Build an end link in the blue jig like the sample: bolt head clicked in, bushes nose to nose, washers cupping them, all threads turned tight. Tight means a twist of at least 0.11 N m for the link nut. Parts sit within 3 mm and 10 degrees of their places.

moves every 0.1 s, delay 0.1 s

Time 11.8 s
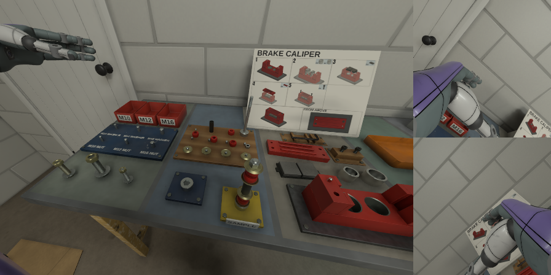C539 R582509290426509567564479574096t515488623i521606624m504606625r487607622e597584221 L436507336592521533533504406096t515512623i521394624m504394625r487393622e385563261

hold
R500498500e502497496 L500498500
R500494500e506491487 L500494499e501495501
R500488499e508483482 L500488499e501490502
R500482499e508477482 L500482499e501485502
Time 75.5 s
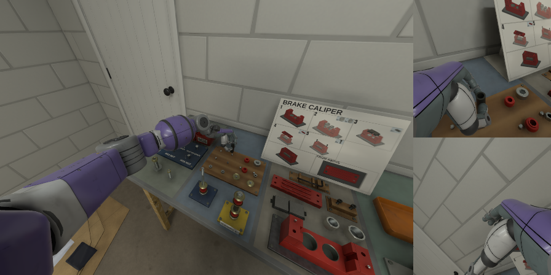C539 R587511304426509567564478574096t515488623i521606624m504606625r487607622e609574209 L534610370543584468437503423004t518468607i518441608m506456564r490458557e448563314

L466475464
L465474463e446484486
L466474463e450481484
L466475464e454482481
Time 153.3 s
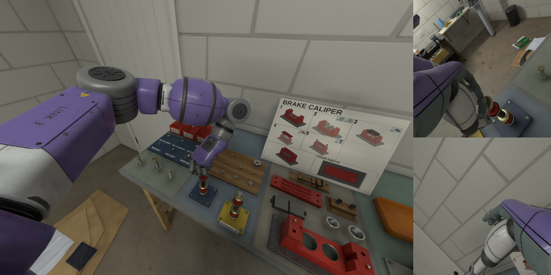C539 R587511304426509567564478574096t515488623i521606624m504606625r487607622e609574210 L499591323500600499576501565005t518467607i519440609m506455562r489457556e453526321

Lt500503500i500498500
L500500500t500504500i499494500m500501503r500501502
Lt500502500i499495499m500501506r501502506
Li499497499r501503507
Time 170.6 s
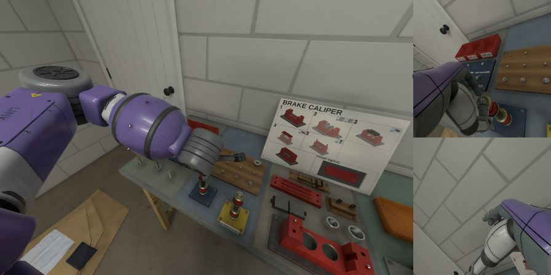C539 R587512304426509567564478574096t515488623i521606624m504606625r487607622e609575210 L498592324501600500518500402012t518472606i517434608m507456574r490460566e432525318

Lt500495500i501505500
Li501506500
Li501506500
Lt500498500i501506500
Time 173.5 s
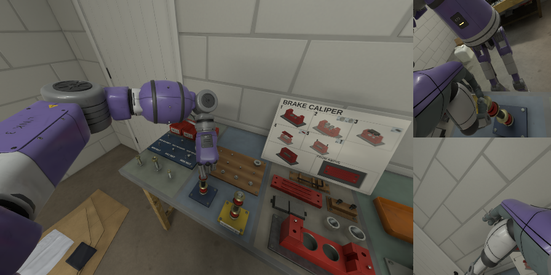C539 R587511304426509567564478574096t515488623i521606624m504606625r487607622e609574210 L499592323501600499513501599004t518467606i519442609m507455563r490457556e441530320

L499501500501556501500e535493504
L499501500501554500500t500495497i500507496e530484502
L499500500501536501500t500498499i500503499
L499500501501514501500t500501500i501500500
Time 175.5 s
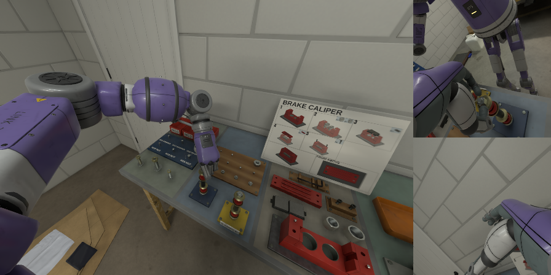C539 R587512304426509567564478574096t515488623i521606624m504606625r487607622e609575210 L499593324499600500462500593012t518472607i517434608m506457574r490460566e432527319

L499499501500444499500e454493478
L499499501500444499500
L500499500500451499500e472485481
L500500500500459499500
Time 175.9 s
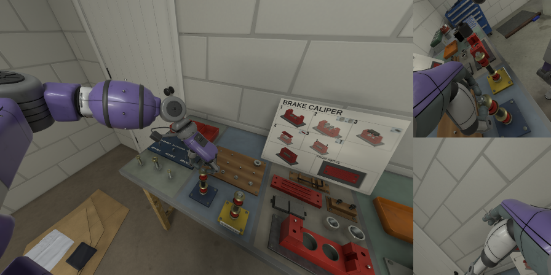C539 R587511304426509567564478574096t515488623i521606624m504606625r487607622e609574210 L499593324499600500406499535012t518472607i517434608m506457574r490460566e414524310

L500500500501464500500
L500500499500467500500
L500499498499468500500e492501494
L499500499500468500500
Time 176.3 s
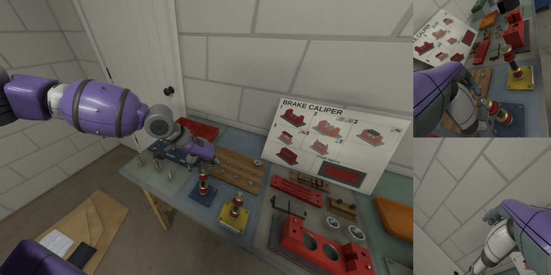C539 R587511304426509567564478574096t515488623i521606624m504606625r487607622e609574210 L499592324499600500401499483012t518472607i517434608m506457574r490460566e408518305

L499500501500466500500
L499500501500462500500
L500500501501458500500
L500500501501453500500
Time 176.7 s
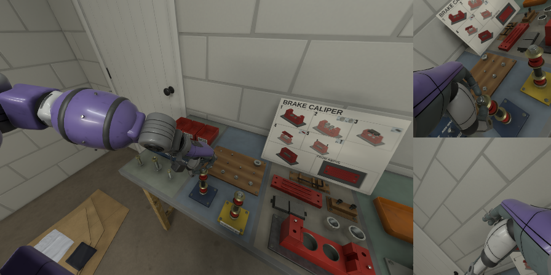C539 R587511304426509567564478574096t515488623i521606624m504606625r487607622e610574210 L498592324499600499423499436012t518472607i517434608m506457574r490460566e407521305

L500500501500448500500
L500500500500444500500e550502528
L500500499501443501500
L500500499501458501500
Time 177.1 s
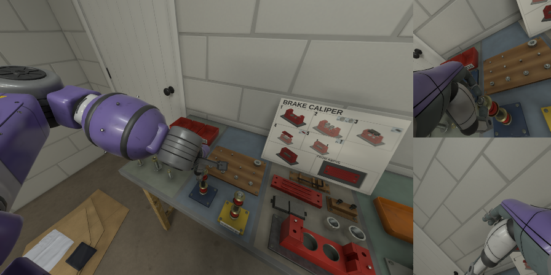C539 R587511304426509567564479574096t515488623i521606624m504606625r487607622e610574210 L498592324501600499490500400012t518472607i517434608m506457574r490460566e421524314

L500500499500480501500
hold
hold
Lt500499500i500501500
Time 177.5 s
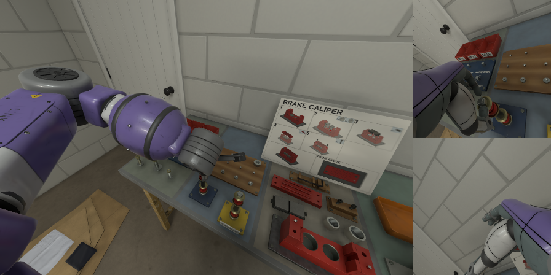C539 R587511304426509567564478574096t515488623i521606624m504606625r487607622e610574210 L498592324500600500518500402012t518472607i517434608m506457574r490460566e432525318

Lt500495500i501505500
hold
Li501505500
Lt500503500i500505500
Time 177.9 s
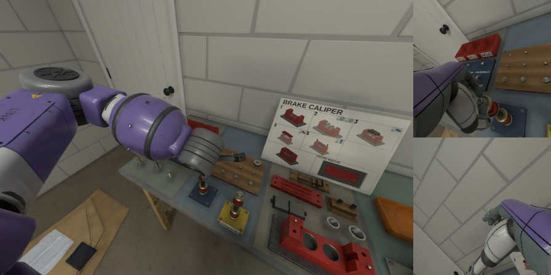C539 R587511304426509567564478574096t515488623i521606624m504606625r487607622e609574210 L498592324500600500518500402006t518469607i518438608m506457574r490460566e432525318

Li500505500
Lt500501499i500501499
Lt500496498i500503498m500500498r500500498
Lt500492497i501505496m500500497r500500497
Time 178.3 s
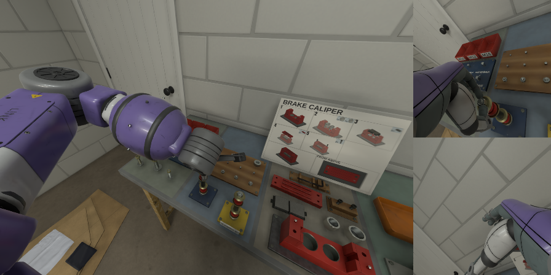C539 R587511304426509567564479574096t515488623i521606624m504606625r487607622e609574210 L498592324500600500518500402007t518471606i518441608m506457574r490460566e432525318

L500500500500514500500i501506496m500500497r500500497e488495495
L500500501500535500500t501492497i502508496m500500497r500500497
L500500501500548500500t501493497m500500497r500500497e452496479
L500500500500552500500m500500497r500500497
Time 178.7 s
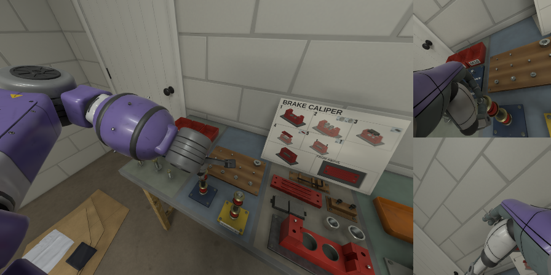C539 R587511304426509567564478574096t515488623i521606624m504606625r487607622e609574210 L498592324499600500486500401004t518467606i519441607m507456570r490460562e425524316

L500500500500553499500m500500497r500500497e457497473
L500501500499551499500
L501501500500546499500m500500497r500499498e481490485
L501500500500539499500
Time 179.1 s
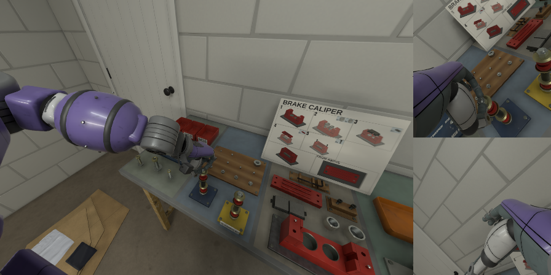C539 R587511304426509567564478574096t515488623i521606624m504606625r487607622e609575210 L499592324499600499421499439003t518467606i519441608m507456567r490460558e408522306

L501500501500534499500m500500497r500499498
L501500501500532499500e501500501
L500500501500532500500e503512504
L500500501500533500500m500499499r500498499e504523506
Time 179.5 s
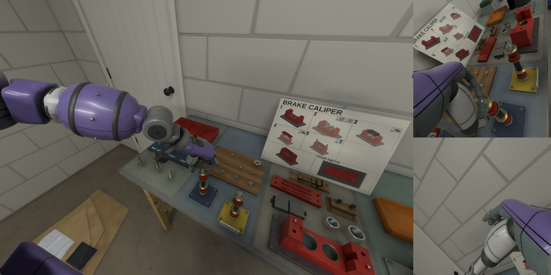C539 R587512304426509567564479574096t515488623i521606624m504606625r487607622e609575210 L499592324500600500401500485003t518467606i519441608m507456564r490459556e407519305

L501500500500537500500e508526509
L501500499500543500500
L501500498500549500500
L501500498500553499500
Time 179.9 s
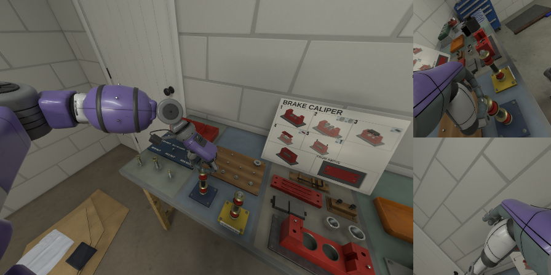C539 R587511304426509567564479574096t515488623i521606624m504606625r487607622e609575210 L499592324499600500409499542004t518467606i519441608m507455563r490457556e411528309

L501500499500554499500e541504521
L501500499500553500500
L500500499500548501500t500496498i500506497
L500500499500529501500t500499499i500502499e525498508
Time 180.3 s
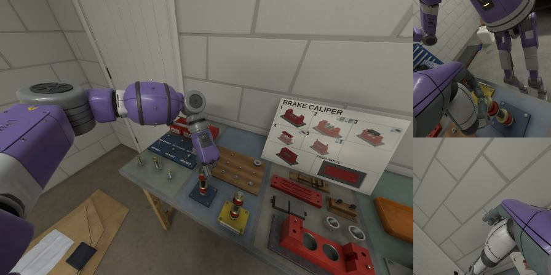C539 R587511304426509567564479574096t515488623i521606624m504606625r487607622e609574210 L499592323500600500466501594004t518467606i519441608m507455563r490457556e427531317

Lt499501500i500499500
Lt499502500i501499500
Lt499502500i500498499
Lt500503500i500498499
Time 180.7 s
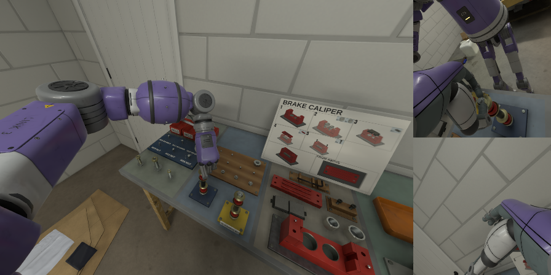C539 R587511304426509567564478574096t515488623i521606624m504606625r487607622e609574210 L499592323500600500481500598006t518469607i519439609m507455563r490457556e434531319

L500500500500501500500t500504500i500494500m500501502r500501502
Lt500502500i499495500m500501506r500501505
Li499497500m500502507r500501505
Lm500500506r500501505
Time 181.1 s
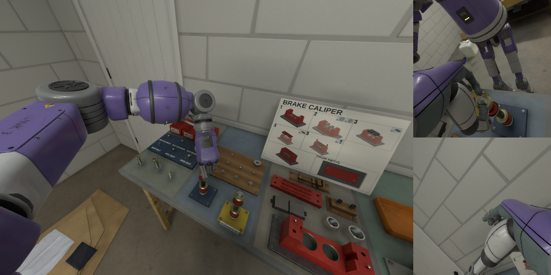C539 R587511304426509567564478574096t515488623i521606624m504606625r487607622e609575210 L499592323500600500482500598012t518472607i519434608m507457567r490458559e434531319

L500500501500495500500m500499505r500501505
L500501501501476500500t499500500i499500500m500499504r500501504
L500501501501457500500r500501503e464499487
L499500501500448500500
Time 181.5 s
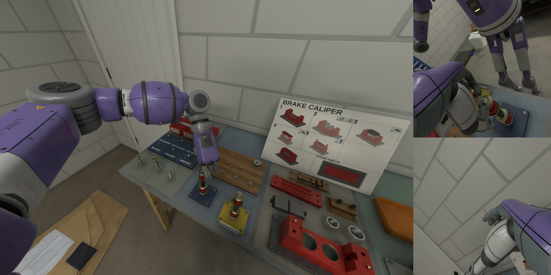C539 R587512304426509567564479574096t515488623i521606624m504606625r487607622e609575210 L499593323499600500459499591012t517472607i518434608m507456573r490459565e430531318

L499499501500447500500e459494480
L499500501500447500500
L500499501500449499500
L499500500500455499500e476490483
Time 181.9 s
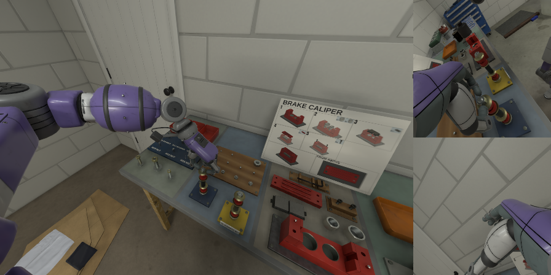C539 R587512304426509567564479574096t515488623i521606624m504606625r487607622e609575210 L499593324498600500407498536012t517472607i517434608m507456574r490460566e413529310

L499500500500460499500
L500500500500463500500
L500499500500463500500
L499500500500463500500
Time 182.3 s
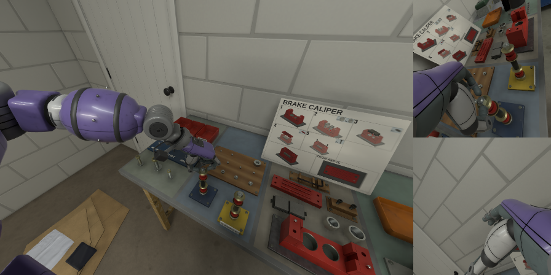C539 R587511304426509567564478574096t515488623i521606624m504606625r487607622e609574210 L499593324499600500402499478012t517472607i517434608m507456574r490460566e405525305

L499500500500460500500
L500500501500456500500
L500500501501452500500
L500499501501449500500
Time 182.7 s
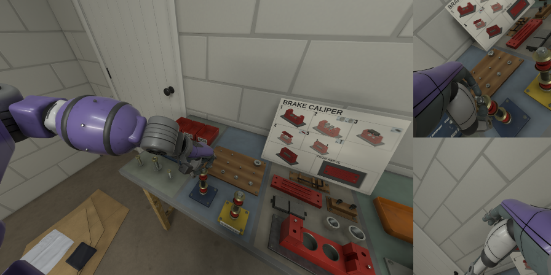C539 R587511304426509567564478574096t515488623i521606624m504606625r487607622e610574210 L498593324499600499433499426012t517472607i517434608m507456574r490460566e407527306

L500499500501447500500e544504527
L500500500500447500500
L500501500500454501500
L500501499500473502500
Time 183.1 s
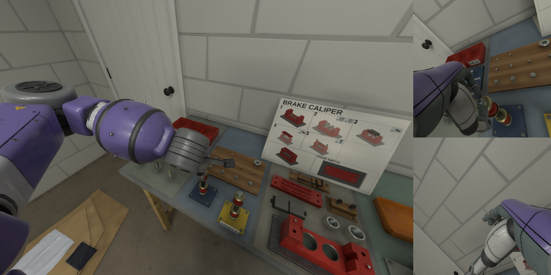C539 R587511304426509567564478574096t515488623i521606624m504606625r487607622e609574210 L498592324501600500503500400012t517472607i517434608m507456574r490460566e423530315

hold
L499500499500498501500
L499500500
L500500500500500500500
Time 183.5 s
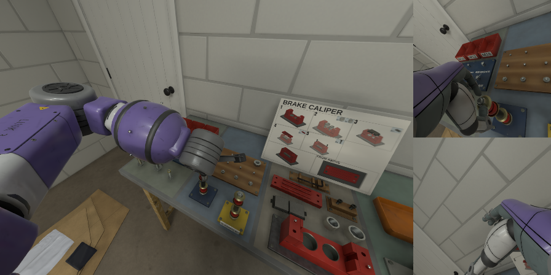C539 R587511304426509567564478574096t515488623i521606624m504606625r487607622e610574210 L498592324500600500519500402012t517472607i517434608m507456574r490460566e431532318

Lt500496500i500504500
Lt501495500i501505500
Li501505500
Lt500500499i501505500
Lt500503500i501505500
